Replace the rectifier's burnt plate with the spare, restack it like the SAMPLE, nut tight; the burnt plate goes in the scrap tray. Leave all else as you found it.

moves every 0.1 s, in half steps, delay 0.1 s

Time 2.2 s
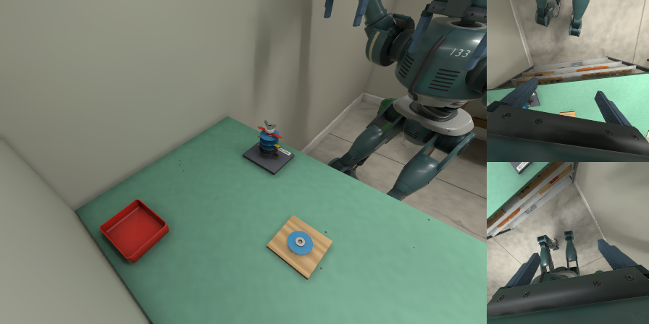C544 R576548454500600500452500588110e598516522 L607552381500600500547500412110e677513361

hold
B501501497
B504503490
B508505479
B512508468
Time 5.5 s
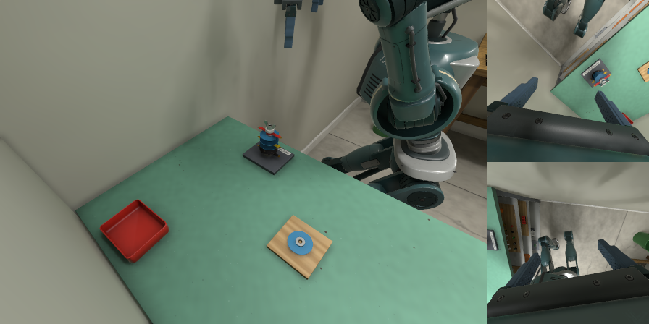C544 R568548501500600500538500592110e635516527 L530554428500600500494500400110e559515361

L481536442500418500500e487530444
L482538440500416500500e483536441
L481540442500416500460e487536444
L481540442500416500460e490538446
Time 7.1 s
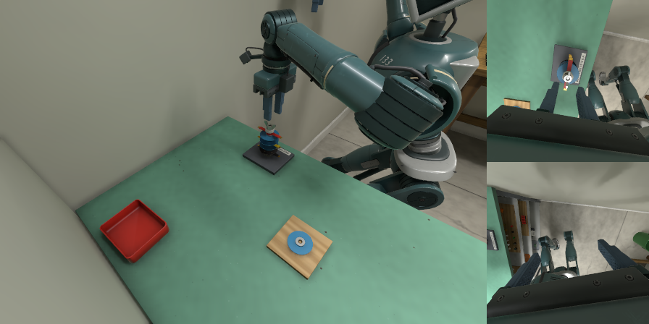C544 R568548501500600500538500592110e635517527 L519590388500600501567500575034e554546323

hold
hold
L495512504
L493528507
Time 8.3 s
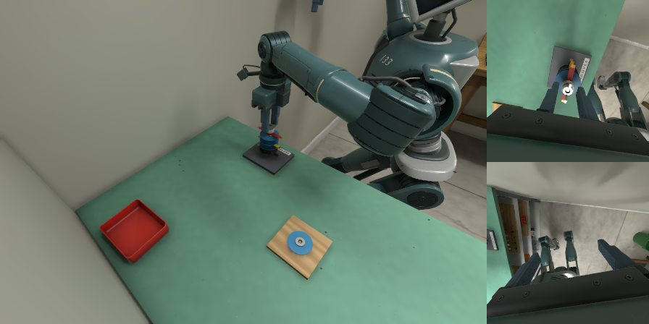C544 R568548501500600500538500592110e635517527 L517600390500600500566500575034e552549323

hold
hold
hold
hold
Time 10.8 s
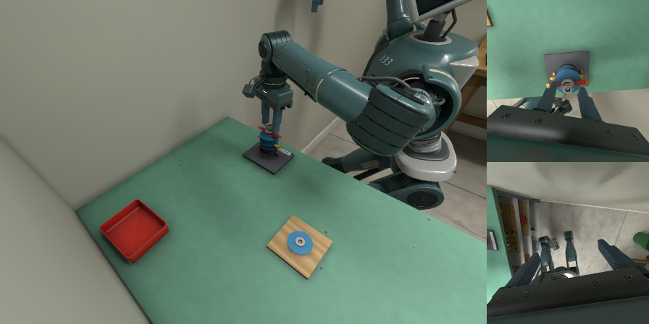C544 R568548501500600500538500592110e635517527 L519600391500600500453500588040e552549324

L517500540500522500500
L502500544500522500500
L485500541500522500500
L465498527502520501500
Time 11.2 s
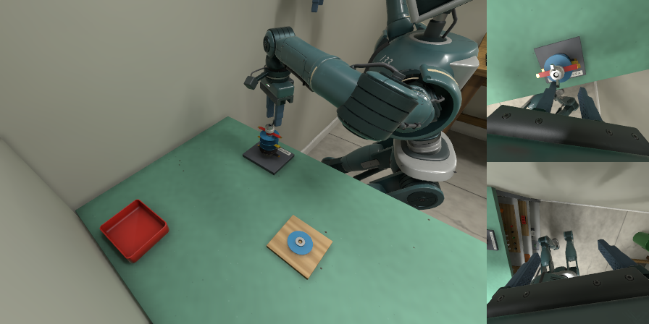C544 R568548501500600500538500592110e635517527 L520600400500600499469501595041e548546330

L446498505503520499500
L447500482500520500500
L465500465500522500500
L492500457500522500500
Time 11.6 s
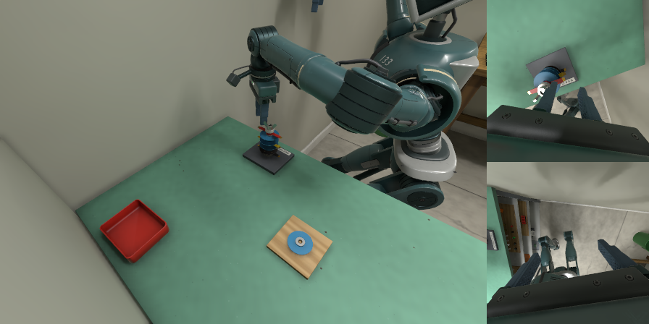C544 R568548501500600500538500592110e635517527 L510600397501600500484500599040e546547331

L512498456499520502500
L536500464499520502500
L560500482500522500500
L565500502500522500500
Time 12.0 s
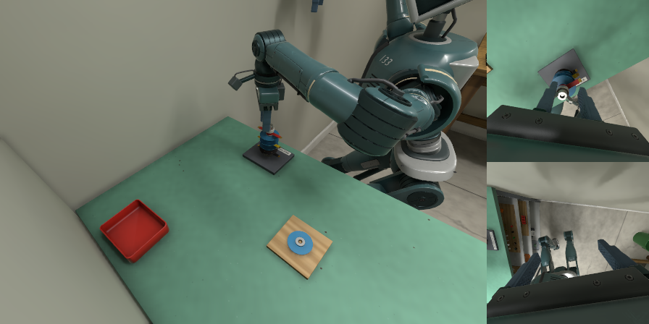C544 R568548501500600499538500592110e635517527 L515600391500600500498500600040e549551325

L551500524498520499500
L525500538498520499500e489476524
L505500547500522500500e483472534
L481500540500522500500e479478536
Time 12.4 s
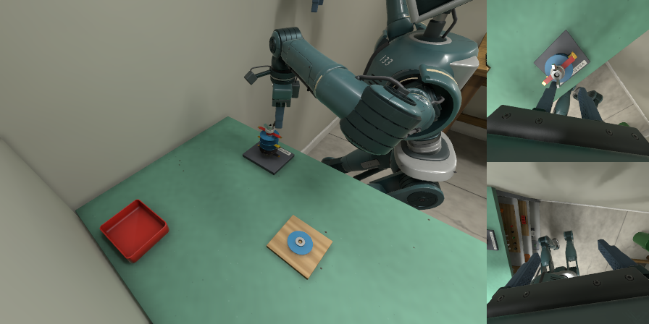C544 R568548501500600500538500592110e635517527 L524600397500600500516500599041e549548327

L454500530501520498500
L444500509501520498500
L454500486502522501500
L475500465501522503500
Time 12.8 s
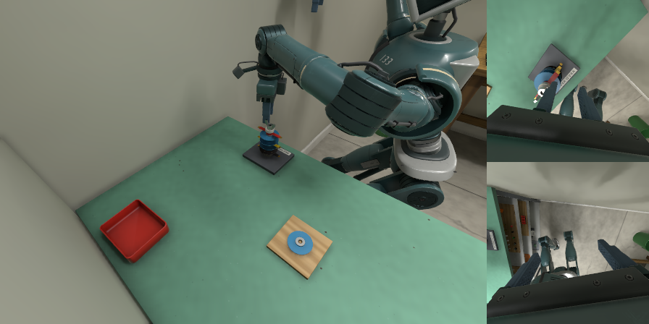C544 R568548501500600500538500592110e635516527 L515600400501600500531500595040e545548331

L492500454500520500500
L516500453500520500500
L546500456499520502500
L559500472499520502500
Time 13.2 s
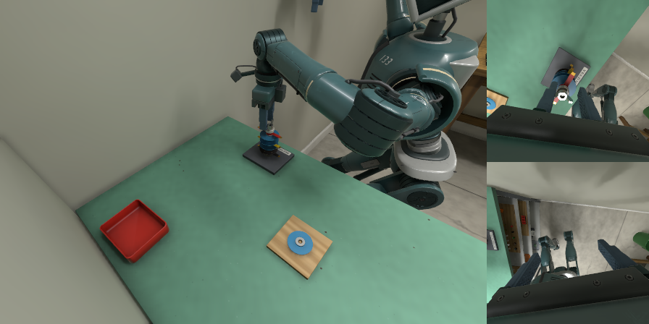C544 R568548501500600499538500592110e635516527 L516600391500600500544500590040e548552325

L556500498498522499500
L540500524498522499500e498488506
L525498538498520499500e490472522
L502498544501520498500
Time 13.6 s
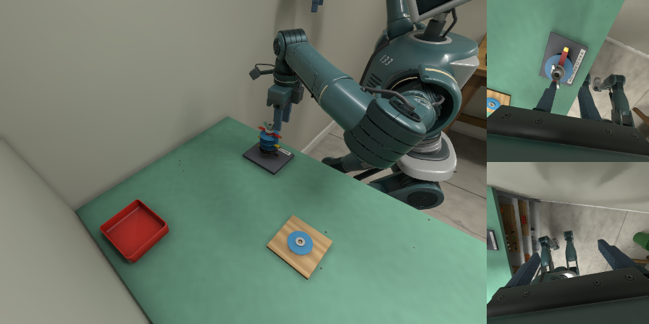C544 R568548501500600500538500592110e635516527 L527599393500600499559501580041e551552323

L472500546501522498500
L455500533500522500500
L453500510500520500500
L462500482500520500500
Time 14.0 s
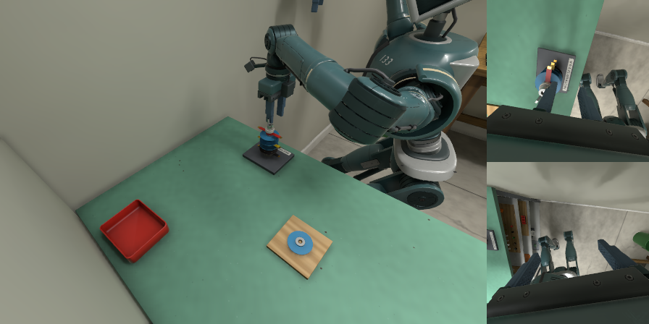C544 R568548501500600500538500592110e635516527 L520599400501600499571500570040e546549330

L472500462502520501500
L492500450502522501500
L521500439500522500500
L531500449497516501500
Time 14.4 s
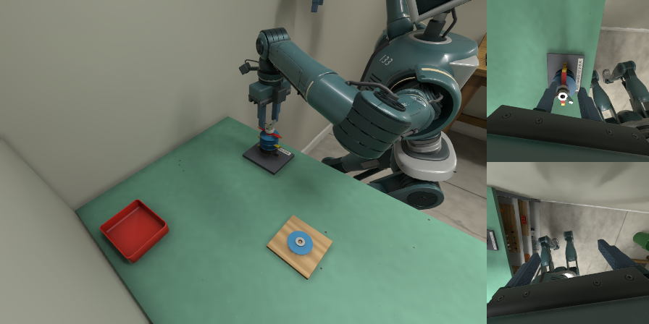C544 R568548501500600499538500592110e635516527 L518599390500600500582500557040e550555322

L519500474
hold
L499500502500500500500
hold
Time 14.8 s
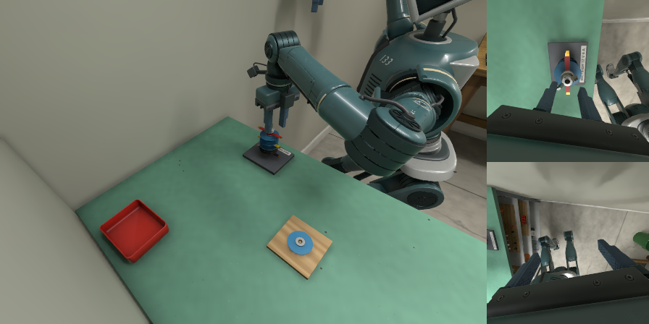C544 R568548501500600499538500592110e635516527 L521599387500600499584500555040e552557320

hold
L520500499500508500500
L540500500500518500500
L544500512500522500500e507492497
L534500529498522499500
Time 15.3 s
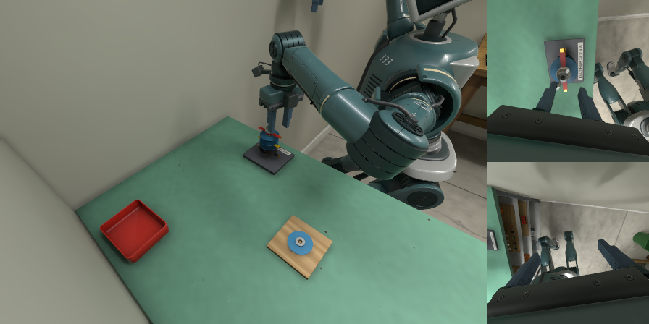C544 R568548501500600500538500592110e635516527 L525599387500600500587500549041e553557318

L511500548499522497500
L486500558501522498500
L468498541503520499500
L459498516500520500500
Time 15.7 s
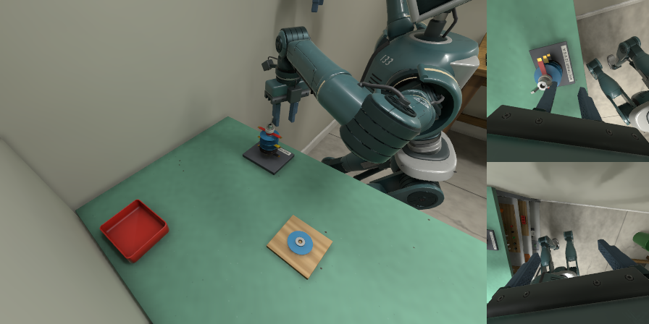C544 R568548501500600500538500592110e635516527 L526599397500600499595500533040e548551326

L458500487500520500500
L462500470502522501500
L480500446500522500500
L503500433500520500500
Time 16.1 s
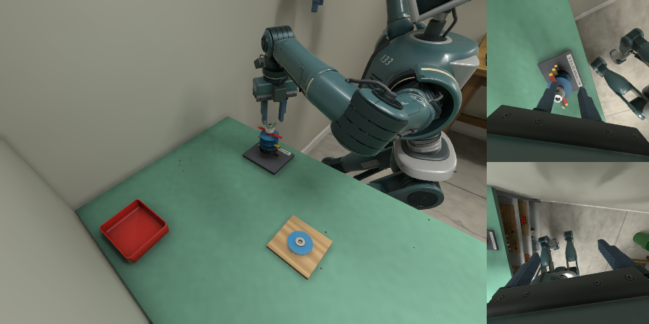C544 R568548501500600500538500592110e635516527 L519599394500600500598500519040e548553326

L522500448
L527500477499504502500
L500500514e495484511
L470500535
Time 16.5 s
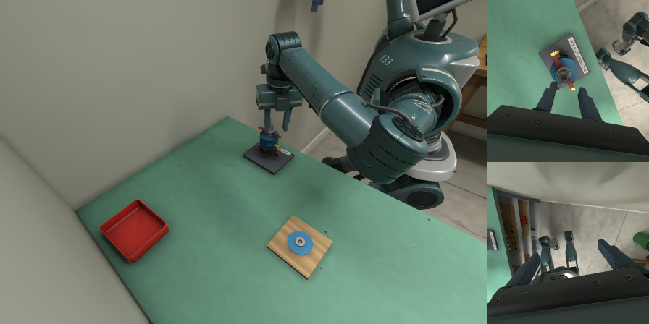C544 R568548501500600500538500592110e635516527 L522599384500600500599500510041e553559318

L471498529
L488500511
hold
L500500500500500500460
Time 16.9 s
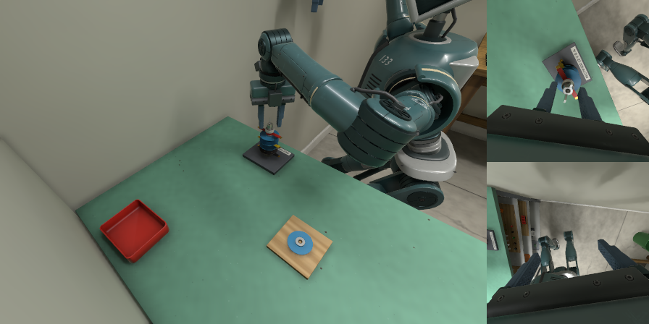C544 R568548501500600500538500592110e635516527 L517599389500600499600500510040e550555323

hold
hold
hold
hold
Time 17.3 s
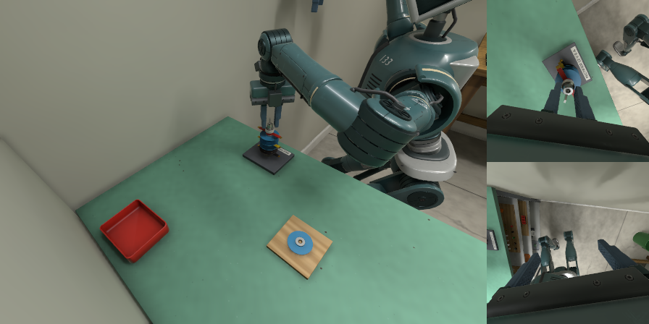C544 R568548501500600500538500592110e635516527 L517599389500600499600500510018e550555323

hold
L500500500500492500500
L500500500502452501500
L500498500502412501500
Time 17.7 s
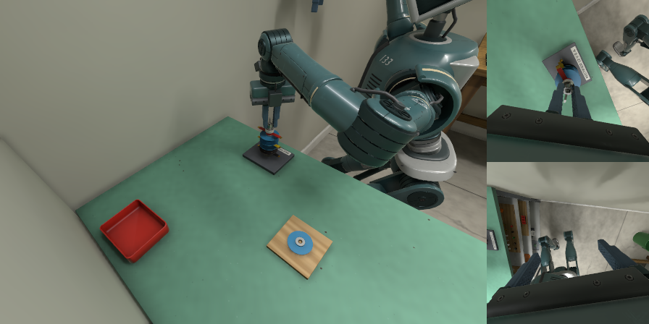C544 R568548501500600500538500592110e635516527 L517599389500600499599500512017e550555323

L500498500502392501500e504490501
L500498500500390500500
L500496500500388500500
L500494500500388500500e504488501
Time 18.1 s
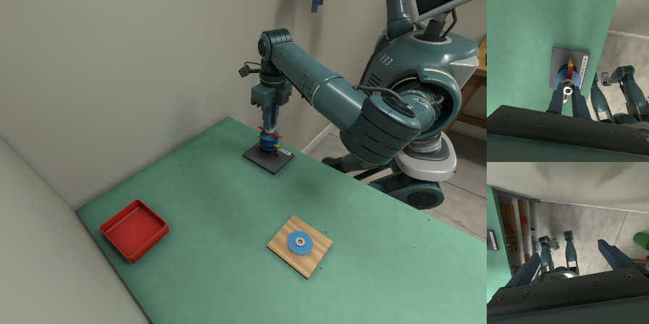C544 R568548501500600500538500592110e635516527 L517599389500600500566500575017e550553323

L500494500502388501500
L500496500499396502500
L500498500500436500500
L500498500500478500500
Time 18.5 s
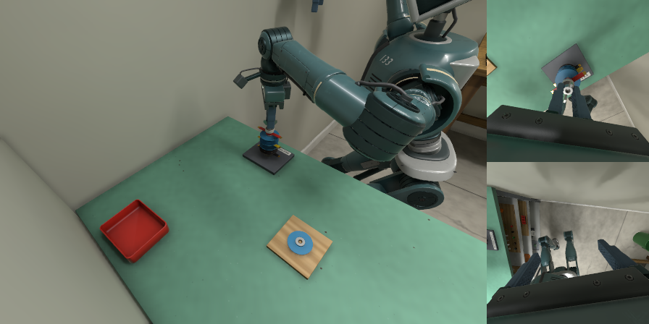C544 R568548501500600500538500592110e635516527 L517598389500600500490500599017e551551323

L500500500500496500500
hold
L500500500
L500496500
L497490501500502500500
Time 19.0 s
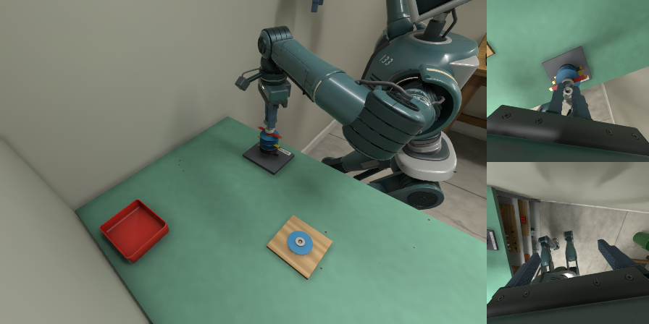C544 R568548501500600500538500592110e635516527 L517598389500600499480501598017e551551323

L483482511500512500500
L463478524500522500500
L441490538500526500500e472472551
L426510547500528500500e464478562
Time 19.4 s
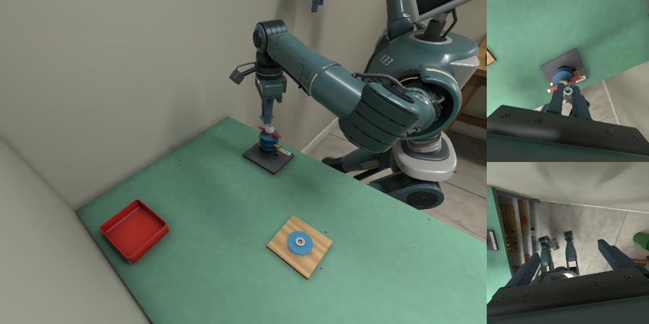C544 R568548501500600500538500592110e635516527 L512594393500600500491500600017e547547330

L423532548500528500500e458494564
L428552544502528501500e460508557
L441572535502528501500
L456586526501528503500
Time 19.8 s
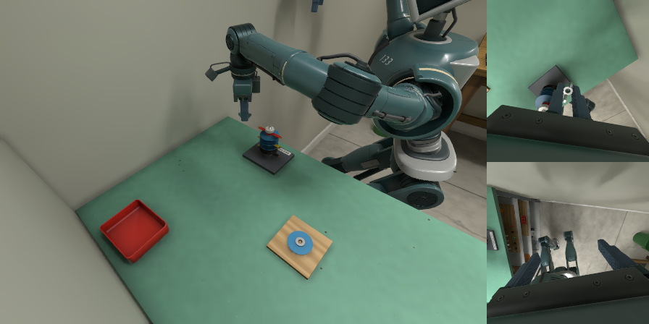C544 R568548501500600500538500592110e635516527 L496602402501600500512500599017e538548342

L469594518501528503500
L481596511502526501500
L489584505500526500500
L496566502500526500500
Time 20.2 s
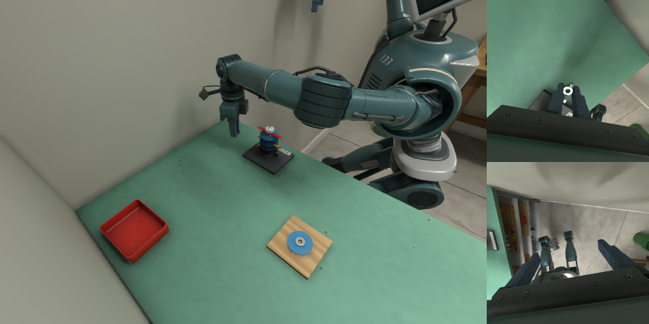C544 R568548501500600500538500592110e635516527 L490620405500600500529500596017e534554346

L499540502502516501500
L500518500
L500504500500500500500
hold
